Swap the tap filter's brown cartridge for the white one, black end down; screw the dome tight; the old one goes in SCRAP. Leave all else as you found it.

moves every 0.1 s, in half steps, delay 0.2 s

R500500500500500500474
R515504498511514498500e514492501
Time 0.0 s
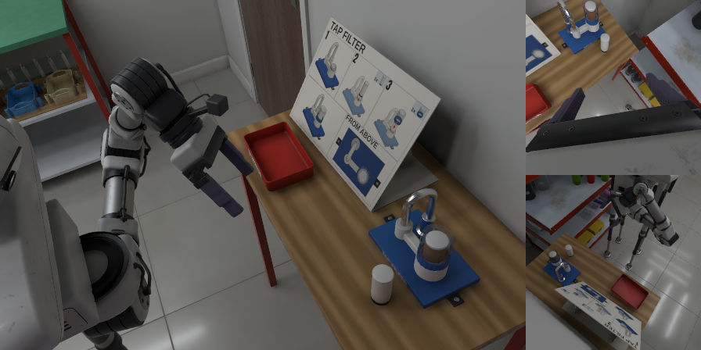C546 R473637373555579473491473404110e399658430

R541510495528536496500e529476502
R565516493541556495500e545462502
R574520492547568494500e559458498
R578520492549572493500e567460496
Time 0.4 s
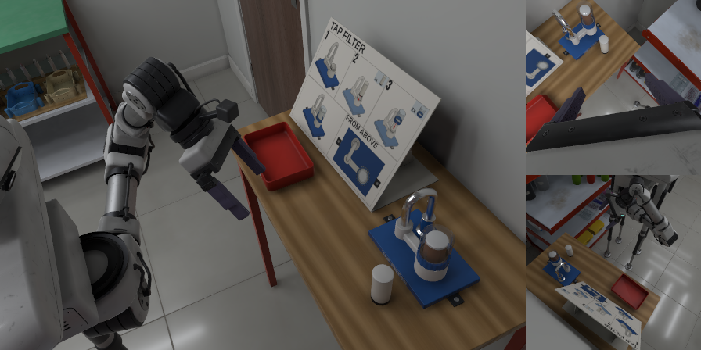C546 R479638372552582474475486404100e402656431

R579520493549574493500e567458492
R579520493545576495500e567460489
R578520492544578496500e565460485
R580520491540580498500e575470482
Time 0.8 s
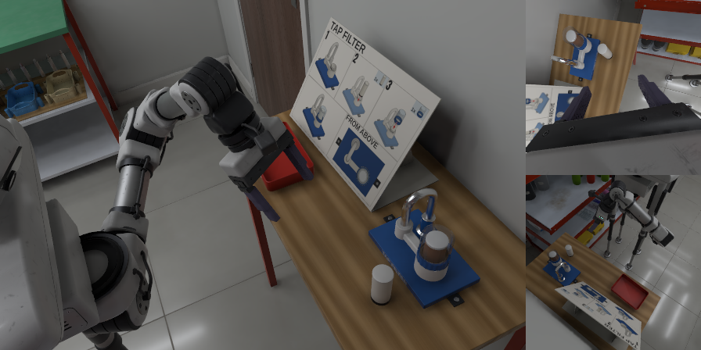C546 R495642371542588479430517430084e415647430

R581522492538580499500e570466478
R581522492537582500500e573470474
R579520493535582501500
R578522492532584500500e576480468
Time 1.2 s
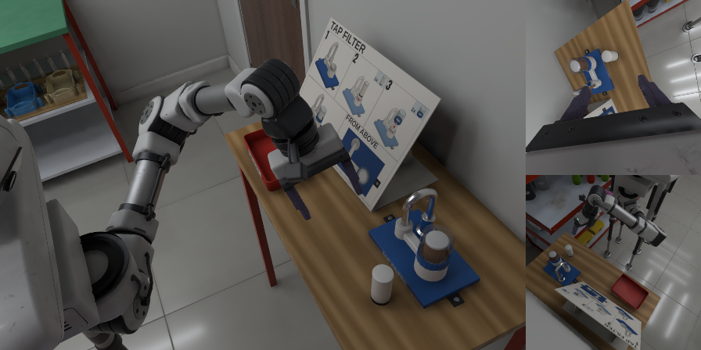C546 R511647369532593484405530486084e430640426

R578522492529584502500e570476464
R577522493528584505500e576488460
R578522492526584506500e585502455
R581526492522586506500e578494451
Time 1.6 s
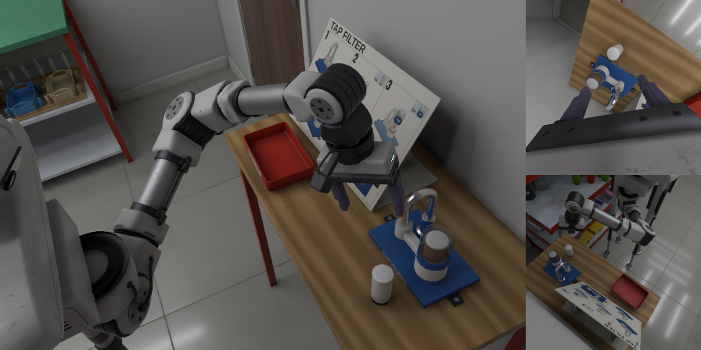C546 R528652368521597489416524548084e446635420

R579528493520586507500e567482448
R575528494518586508500e567492445
R575530494517586509500e573504439
R566536494513580511500
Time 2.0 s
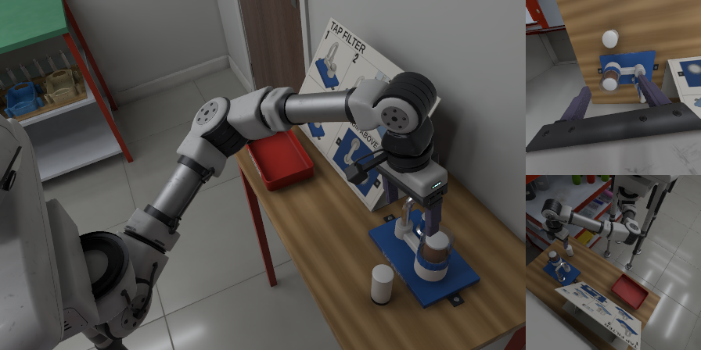C546 R544657367510599494459509591084e462633410

R551538496510570510500
R530530496506548506500
R513516499504522502500
hold
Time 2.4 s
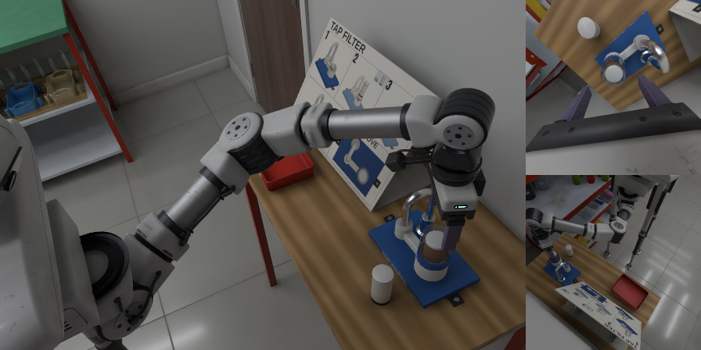C546 R556665366500600499512501599084e476635399

hold
R492522502499502498488
R488548503499506498500
R490572503
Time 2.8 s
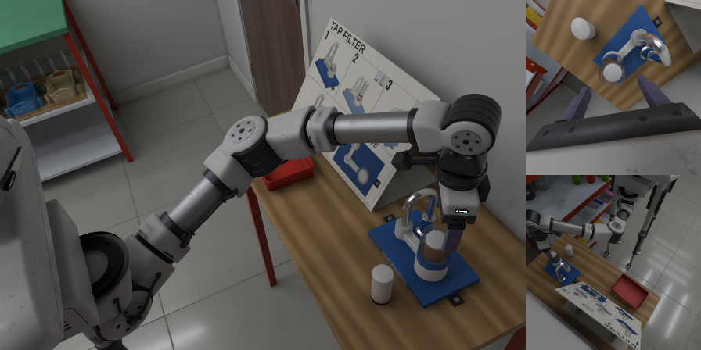C546 R556666366500600500517500599084e478636397

R496578500500502500500
R498566501
R500544500
R500522500
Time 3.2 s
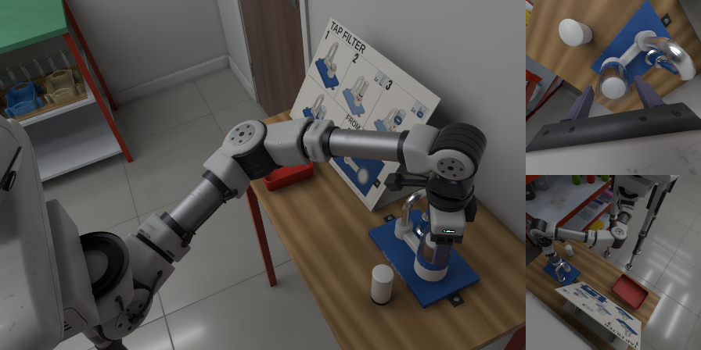C546 R555680366500600500520500598072e475643402

hold
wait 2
R500500500500500500460
R500500500500500500460
R500500500500500500460
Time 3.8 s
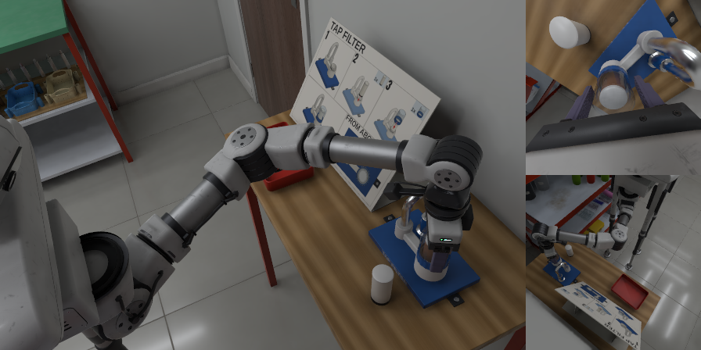C546 R555685366500600500520500598072e475646404

hold
R500500500500500500460
R500500500500500500490
R500500500500474500490
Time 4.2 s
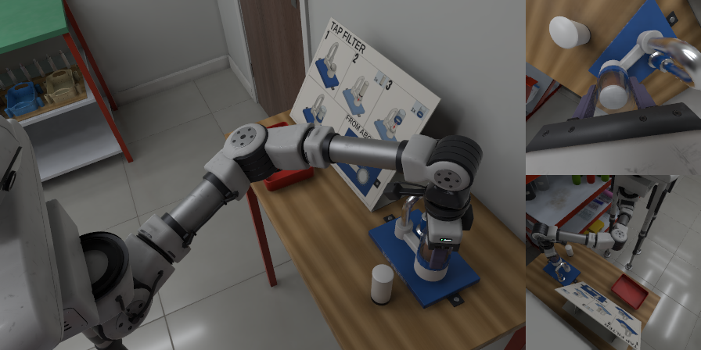C546 R555685366500600500520500598057e475646404

R500500500500426500490
R500498500500388500500
R500498500500374500500
R500500500497374499500
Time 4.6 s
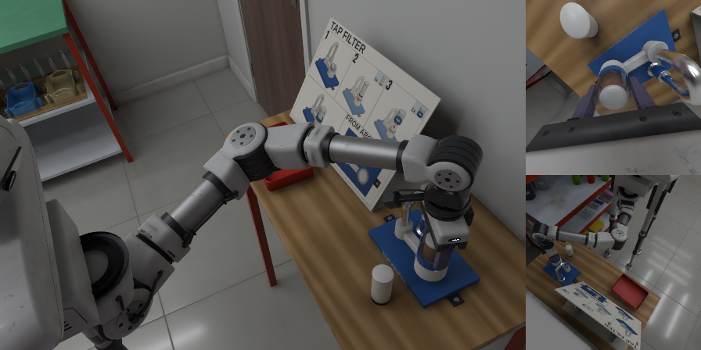C546 R555685366500600500487500599057e475645404

R500500500499374498500
R500500500499374498500
R500500500498374497500
R500500500498374497500
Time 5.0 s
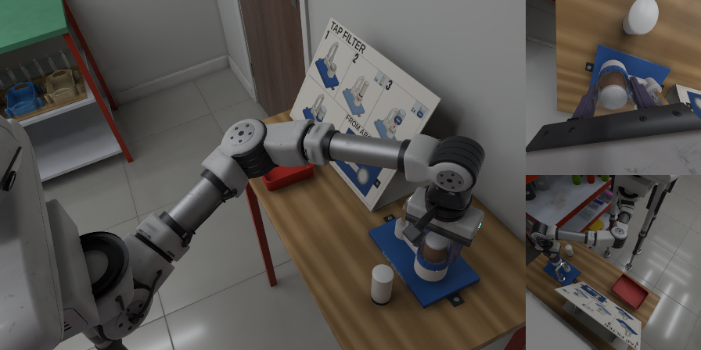C546 R555684366499600501414499551057e475642403

R500500500498374497500
R500500500498374497500
R500500500500374496500e493492504
R500500500500374496500
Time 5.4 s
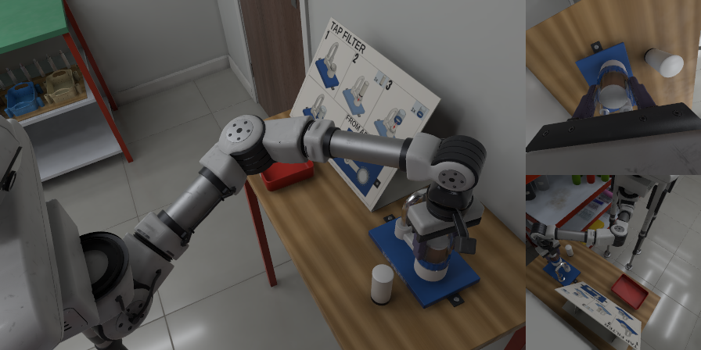C546 R555684366498600500406499465057e474639402

R500500500500376496500
R500500500500376496500
R498500501501374497500
R498500501501374497500
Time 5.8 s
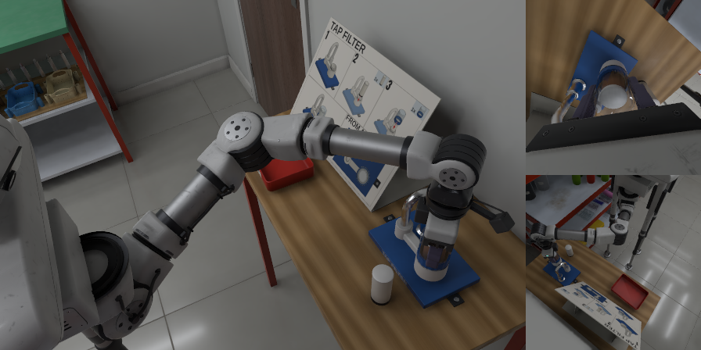C546 R555684366498600499469499405057e474637402

R498500501502374496500
R498500501502374496500
R498498501502374499500e495488499
R500498500502374499500e498500501
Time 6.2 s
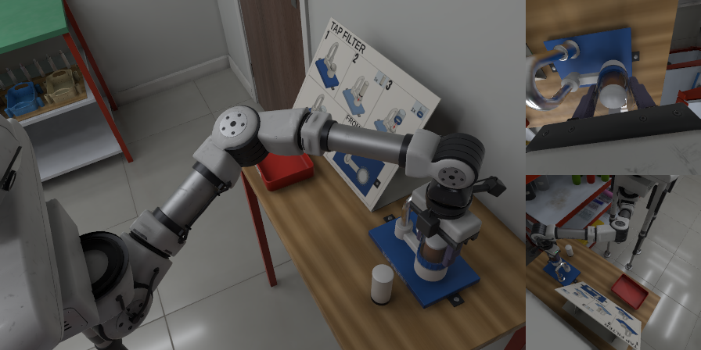C546 R555684366499600499555500417057e472633401

R500498500502376499500
R500496500502376499500e498498501
R500496500502374499500e498500501
R500496500502400499500
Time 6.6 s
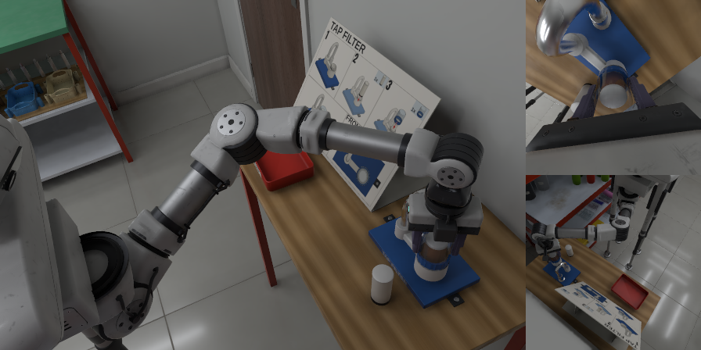C546 R555684366500600499600500491057e472631401

R500496500502448499500
hold
hold
hold
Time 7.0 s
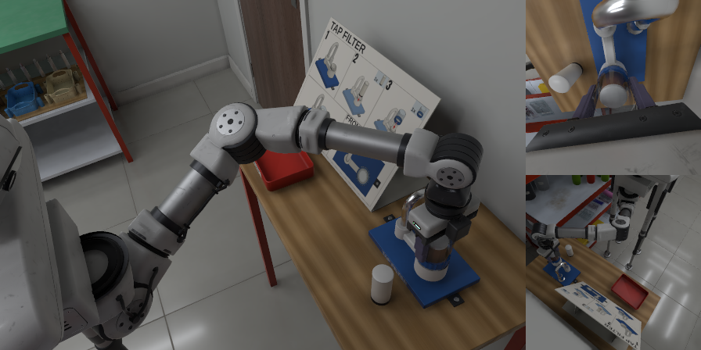C546 R555684366500600499589500546057e472631401

R500500500500500500500
hold
hold
hold
R500500500500500500514
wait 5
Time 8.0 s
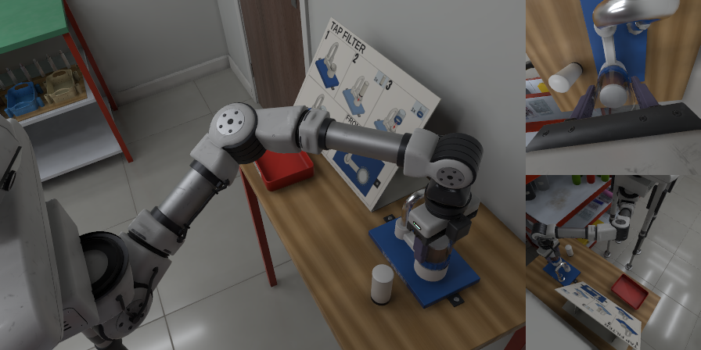C546 R555684366500600499589501546069e472631401

R500500500502520499500
R500498500502566499500
R500496500500604500500
R500498500501622502500
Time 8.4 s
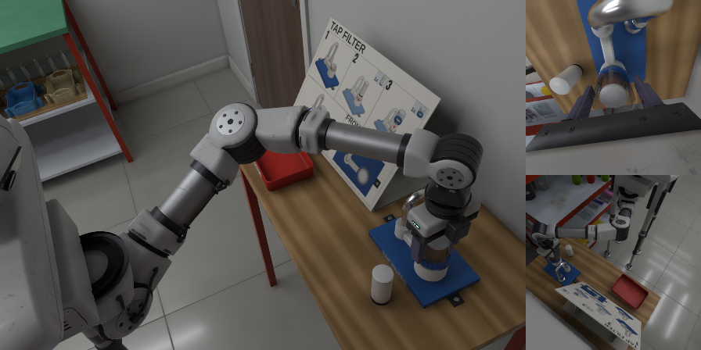C546 R555684366500600500593500536071e472631401

R500500500503626501500
R499502498502626499500
R500500500500626500500
R500500500501626502500
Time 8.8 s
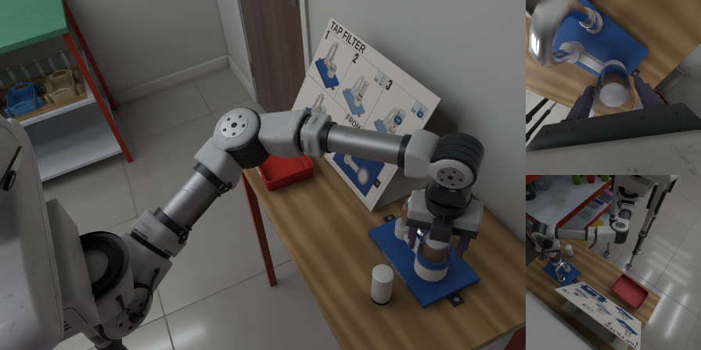C546 R555683366500600500588500453071e473635402

R502500499501626502500
R500500500500624500500
R500502500500624500500
R500500500502626499500
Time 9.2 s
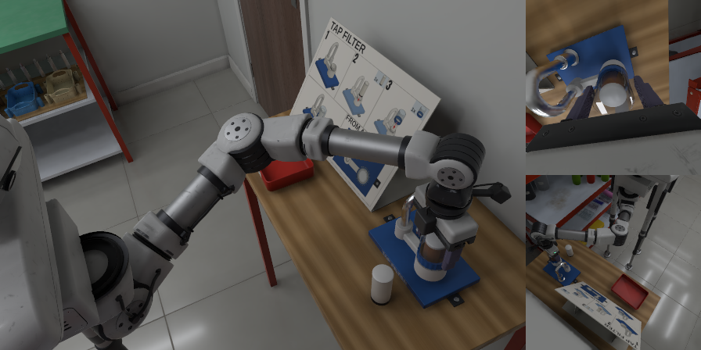C546 R555684366499600500518500402071e474638402

R500502500503626501500
R500500500501626502500
R500500500501626502500
R500500500500626500500
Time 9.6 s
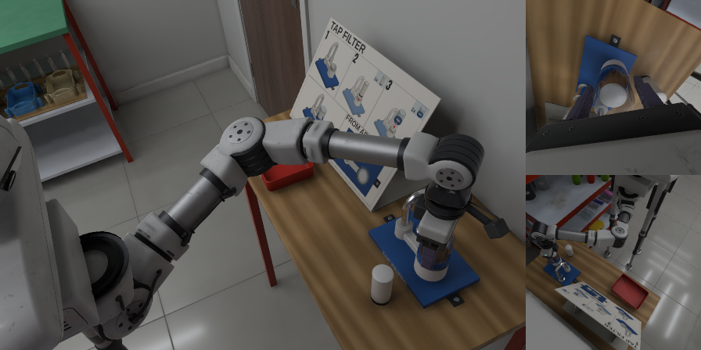C546 R555684366500600500434500424071e474641403

R500502500500624500500e498498501
R500500500501624502500
R500500500503626501500
R500500500500626500500
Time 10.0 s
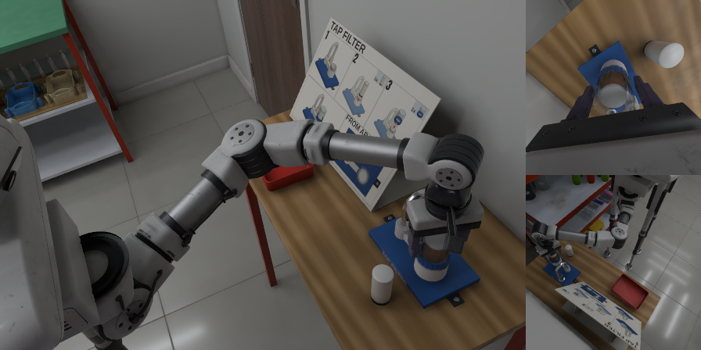C546 R555684366500600500400500504071e475643403

R500500500500626500500
R500500500503626501500
R500502500503626501500
R500502500501624502500
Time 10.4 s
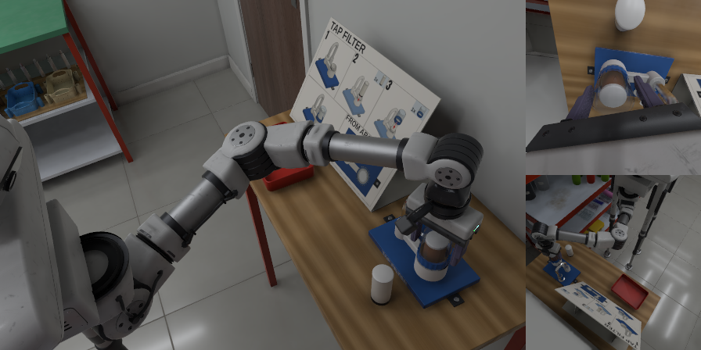C546 R555684366500600500441500581071e475644404

R500500500500606500500
R502500499500562500500
R500500500
R500500500
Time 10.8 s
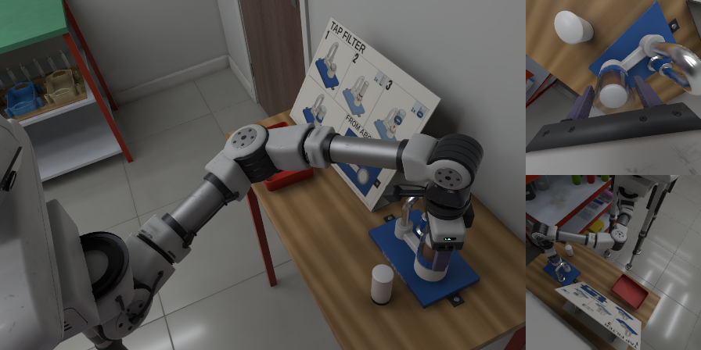C546 R555684366500600500517500599071e475646404

hold
R500500500500500500460
R500500500500500500460
R500500500500500500460
hold
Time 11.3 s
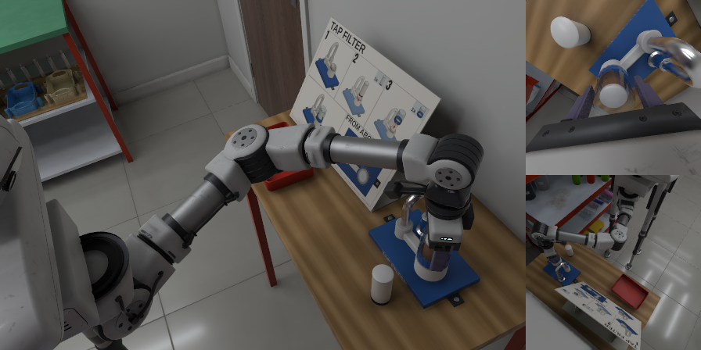C546 R555684366500600500520500598071e475646403

R500500500500500500460
R500500500500500500490
R500500500500480500490
R500500500500434500490e493472500
